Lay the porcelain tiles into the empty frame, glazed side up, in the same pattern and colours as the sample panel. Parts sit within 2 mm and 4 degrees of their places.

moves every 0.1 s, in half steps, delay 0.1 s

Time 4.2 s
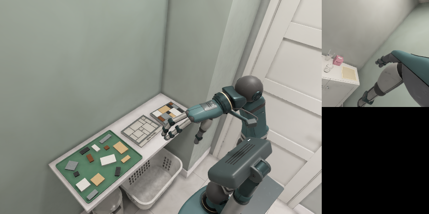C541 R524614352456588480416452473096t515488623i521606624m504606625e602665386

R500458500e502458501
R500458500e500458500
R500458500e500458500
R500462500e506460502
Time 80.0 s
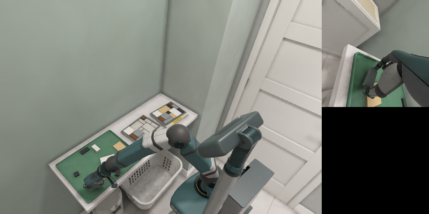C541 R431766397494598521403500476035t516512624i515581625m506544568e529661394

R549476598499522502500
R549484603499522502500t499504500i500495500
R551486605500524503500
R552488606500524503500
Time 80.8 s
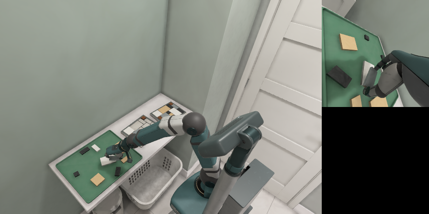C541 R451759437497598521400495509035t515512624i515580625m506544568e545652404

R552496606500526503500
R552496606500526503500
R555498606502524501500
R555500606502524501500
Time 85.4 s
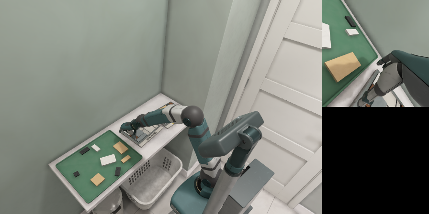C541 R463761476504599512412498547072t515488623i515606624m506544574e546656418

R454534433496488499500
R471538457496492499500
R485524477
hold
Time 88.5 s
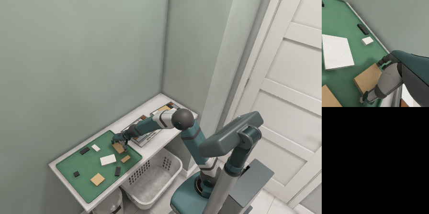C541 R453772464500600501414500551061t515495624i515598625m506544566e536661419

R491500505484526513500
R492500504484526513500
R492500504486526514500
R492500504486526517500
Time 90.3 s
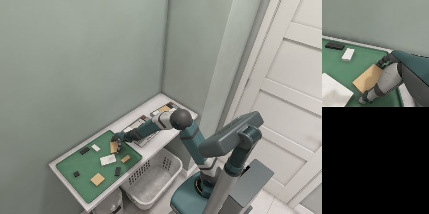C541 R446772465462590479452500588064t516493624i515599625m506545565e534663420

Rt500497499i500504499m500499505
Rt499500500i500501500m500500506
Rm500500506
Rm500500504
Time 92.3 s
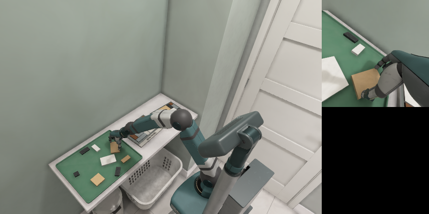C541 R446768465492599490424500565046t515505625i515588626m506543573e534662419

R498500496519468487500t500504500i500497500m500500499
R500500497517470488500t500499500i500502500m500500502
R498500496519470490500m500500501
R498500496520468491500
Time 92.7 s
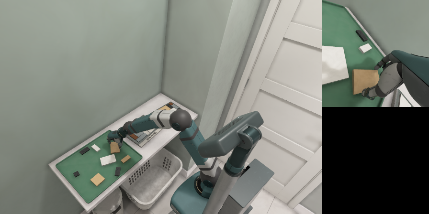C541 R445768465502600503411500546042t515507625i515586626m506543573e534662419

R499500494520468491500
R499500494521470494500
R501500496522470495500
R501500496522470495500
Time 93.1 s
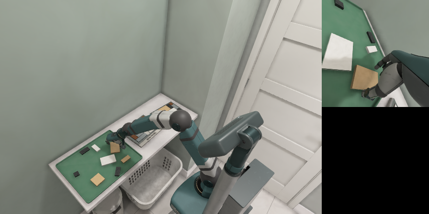C541 R445768465505598519403500524044t515506625i515587626m506543574e533662418

R502500494524470496500
R501500496525472498500
R504502495524472499500
R504502495526474500500
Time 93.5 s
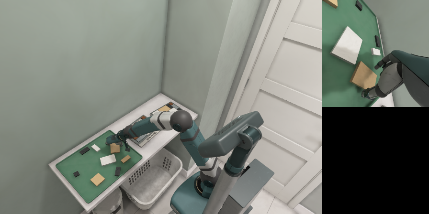C541 R446768464501593537400500503044t515506625i515587626m506543574e534661416

R502502494527474502500
R502502494529474503500
R504504495529478503500
R504502498519486503500
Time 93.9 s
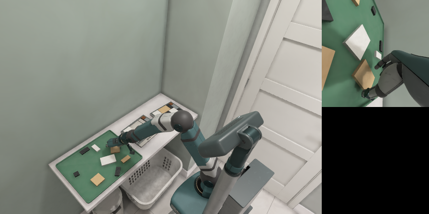C541 R446768464491583554401500484044t515506625i515587626m506543574e535660415

hold
R499500502
hold
R500502500
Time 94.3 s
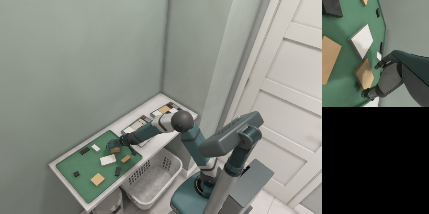C541 R446768464488580559402500479044t515506625i515588626m506543574e535660415

R498508499
R497518497
R498522499500500500500
R501518498
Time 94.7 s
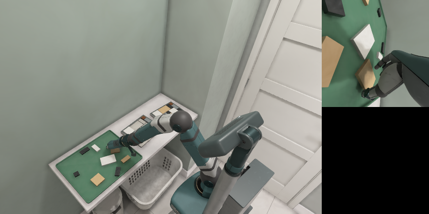C541 R445771464488580558402500479044t515506625i515588626m506543574e534661415

R500508500
R500504500
hold
Rt500500499
Rt501503500i500496500
R500500500t501510500i500490500
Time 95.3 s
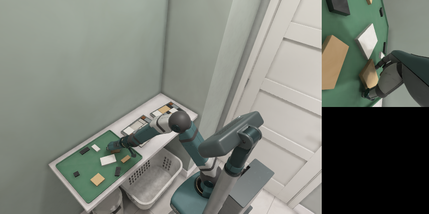C541 R446772464488580558402500479045t515506625i515588626m506543574e532662416

Rt500511500i500490500
R500498500t500510500i500491500
Rt501500500i501499500
Rt501502500i501496500m500500497
hold
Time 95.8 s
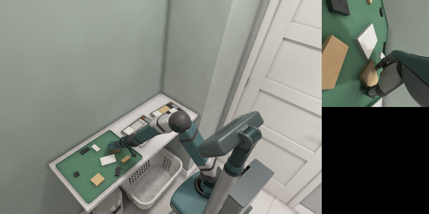C541 R446772464488580558402500479036t515512625i515581626m506543574e533662416

R500500500t500505499i500494499m500500497
R500500500497502500500t500506499m500500497
R499498502488508498500i500494499m500500497
R496496505480516496500t500507500m500500497
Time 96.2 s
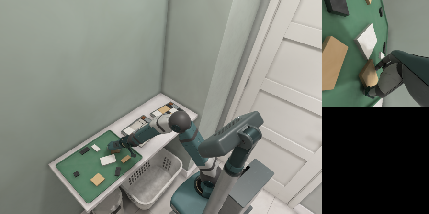C541 R446772464489581557402500481035t515512624i515580625m506543570e533662416

R498498506474522497500m500500497
R498498506473526498500
R498498506473526498500
R498498506474526500500m500501499
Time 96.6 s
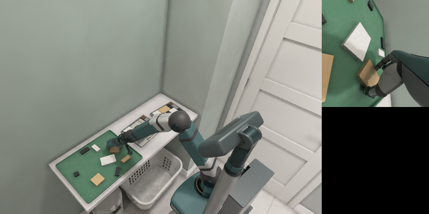C541 R445772464498591542400500497035t514512625i515580625m506543567e532663417

R501498506476528501500
R499498507476528504500
R499500507478528505500
R499500507478528505500
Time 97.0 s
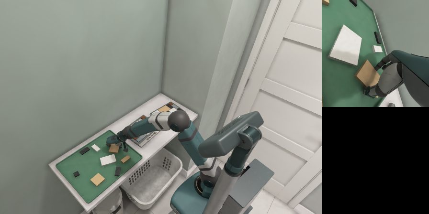C541 R445772465504597525401500517035t514512625i515580625m506544566e532663418

R502500507479528506500
R502500507479530506500
R501500506481530507500
R501500506482530509500t502506500
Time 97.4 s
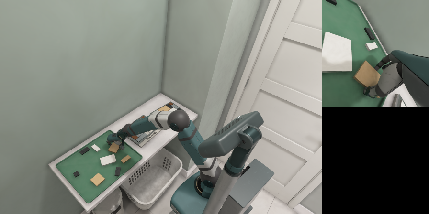C541 R445772466504600509407500538035t514512625i515580625m506544566e532664419

R503500505482530509500
R503500505485526508500
R500496503497506503500
R498494499511482493500
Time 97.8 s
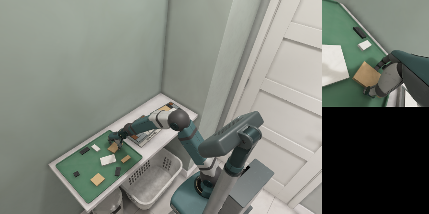C541 R446772466498600497416500554035t515512625i515580625m506544566e532664420

R498490496519470490500
R500488497520470491500
R503480500516474493500
R505470507514482496500
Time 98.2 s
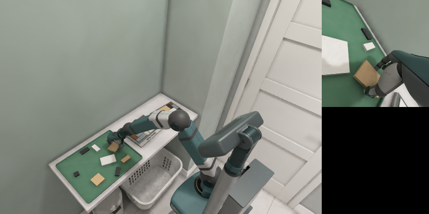C541 R446770466504599510407500537035t515512625i515580625m506544566e532664419

R522458534508496499500
R541452560504510501500
R553458580500518503500
R559472588500522503500
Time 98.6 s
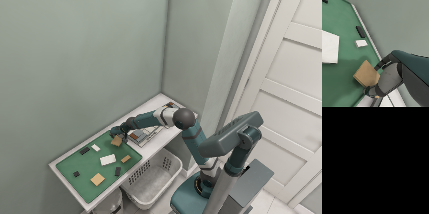C541 R451761475504599516407498536035t515512625i515580625m506544566e537660419

R561484595500522503500
R563492597502522504500
R563500597502522504500
R563508594503520503500
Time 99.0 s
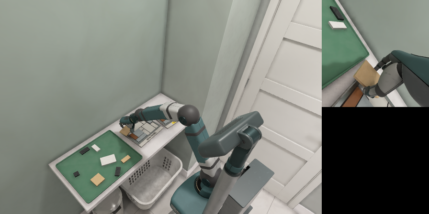C541 R463758494504599515414496551035t515512625i515580625m506544566e543659424

R559516586503518503500
R551522573503516503500
R536526551502512501500
R521524531502506501500
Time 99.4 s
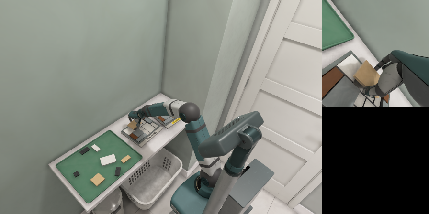C541 R474762510505599516421494562035t515512625i515580625m506544566e545662431

R510514513
hold
hold
R502500501500500500500
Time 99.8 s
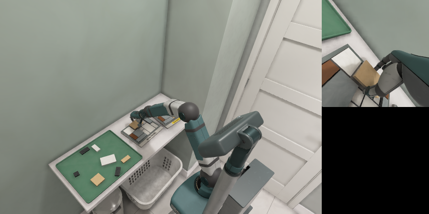C541 R476765512505599517423493563035t515512625i515580625m506544566e544663433

hold
R502508501
R502514501499502502500
R502516501
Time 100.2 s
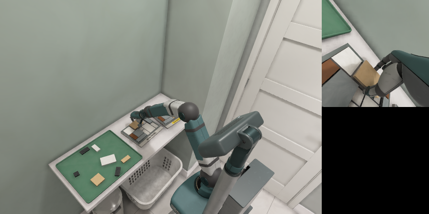C541 R476766513505599517423493563035t515512625i515580625m506544566e544664434

R500514500
hold
R500502500t499506499
hold
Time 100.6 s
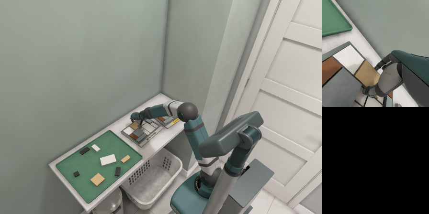C541 R476769513504599516423493564035t515512625i515580625m506544566e544665435

hold
Rt500503500i500497500
Rt501500500i500500501
Rt501498500i500502500
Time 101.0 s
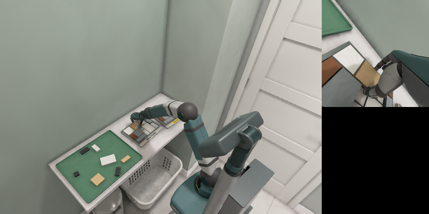C541 R476769513504599516423493564036t515512624i515580625m506544566e544665435

Rt500496500i500504500
Rt500497500
Rt500498500m500500502
Rm500499505
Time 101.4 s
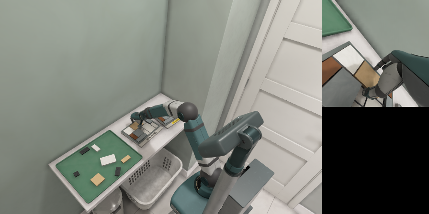C541 R476768513504599516423493564041t515509624i515584626m506544566e544665435

Rm500500506
R500494500m500500505
R500480500m500500504
R500476500
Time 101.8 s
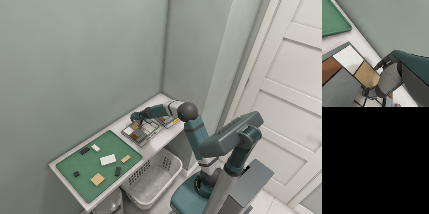C541 R476768513504599516423493564041t515508624i515584626m506544572e544665435

hold
hold
R500500500
hold
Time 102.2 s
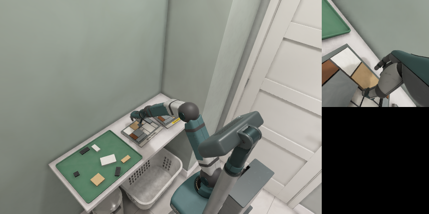C541 R476765513504599516423493564041t515508624i515584626m506544574e544664434

R495494493500498500500t500512500i500489500
R485484480501494498500
R469478459503486497500t500506500i500494500
R450478435505476494500t500504499i500496499m500500499
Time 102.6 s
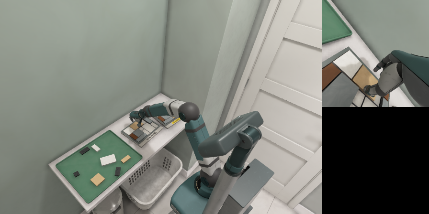C541 R474763510504598517421493561027t515517625i515575626m506544574e545663433

R437482419506470492500t500501500i500498500m500500501
R431484411508468494500t500503500
R431490408507468495500t500501500i500497500m500500501
R429494407507468495500t500505499i500493499m500500497
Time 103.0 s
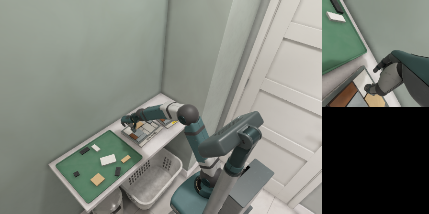C541 R461759494505597523410494543024t515519624i515574626m506543574e542660426

R427496406508468496500t500501500i500499500m500501500
R429496407508466496500i500502500m500500501
R429498407509466495500m500500502
R429500407510468498500
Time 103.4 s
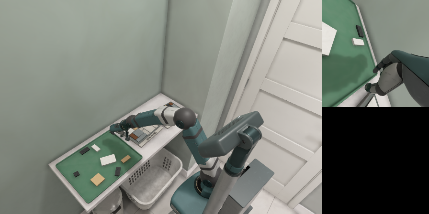C541 R447758475502595530402496520022t515521624i515572625m506544574e538660419

R430502406510468498500
R432502404510468498500
R430504406511468499500
R430504406510470501500
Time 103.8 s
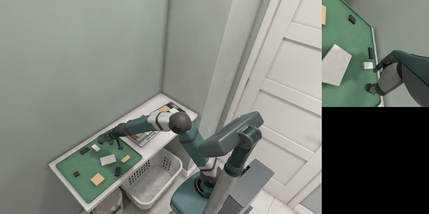C541 R432759457496593537400498496023t515521624i515573625m506543574e532661413

R432506407510470501500
R432508407512470502500
R433510405512470502500
R433512405513470503500
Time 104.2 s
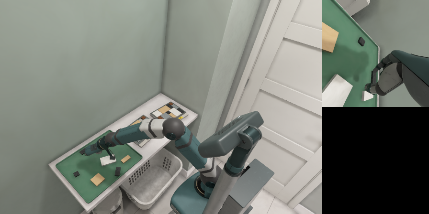C541 R418760438487589543404499474023t515521624i515573625m506543574e525665408

R435518407513470503500
R435522409512472505500
R446528424509478505500
R462532445507484504500
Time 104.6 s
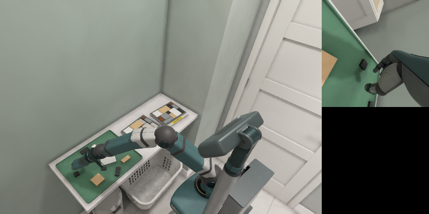C541 R404764420476585547411500454023t515521624i515573625m506543574e517672402

R478526466505490504500
R492512485
hold
R500498497500500500500
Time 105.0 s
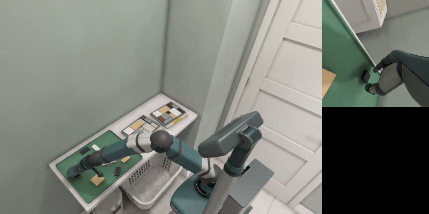C541 R399768414472583548414500449023t515521624i515573625m506543574e513676399

hold
hold
R500510500
R500518500
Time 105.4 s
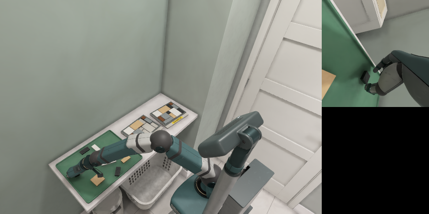C541 R399768414472583548414500449023t515521624i515573625m506543574e513677399

R500520500
R502518501
hold
R500504500
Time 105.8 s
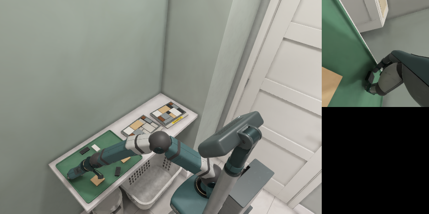C541 R399772414472583548414500449023t515521624i515573625m506543574e511678399

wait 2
Rt500506500i500495500
Rt500512500i500489500
Ri500489500
Rt500503500i500497500m500500499
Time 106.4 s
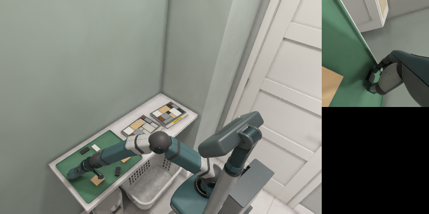C541 R399772414472583548414500449017t515525624i515570625m506543574e511678399

Rt501502499i501497499m500500497
hold
Rt501506499i501494499m500500497
Rm500500497
hold
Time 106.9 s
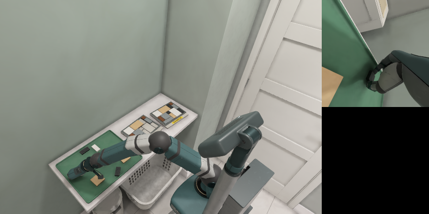C541 R399772414472583548414500449012t515528624i515567626m506544571e511678399

R499500502491508495500
R497498503482518490500
R497498503476522488500
R497498503478524489500
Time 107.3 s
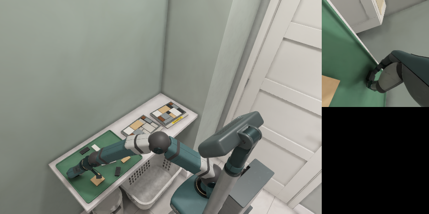C541 R399772414479588542410500456012t515528625i515567626m506544569e511679400

R496500505476524491500
R496500505478526492500
R498500506477526494500
R498500506478526495500
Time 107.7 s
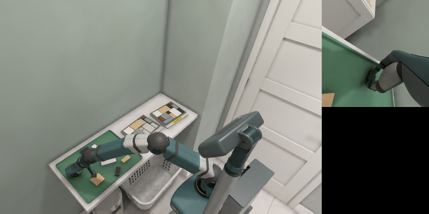C541 R399772414492595530404500473012t515528625i515566626m506544569e509681401

R499500504478528495500
R499502504478528498500
R499502504480528499500
R499502504480528499500
